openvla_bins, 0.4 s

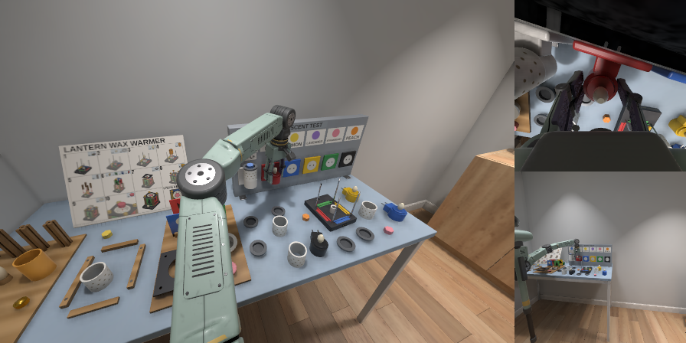R 73 16 721, -5 82 57, 83 -28 47, 55. Base. Camera 499, 0 -86 -51

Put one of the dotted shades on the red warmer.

128 127 128 128 128 128 148 128 128 128
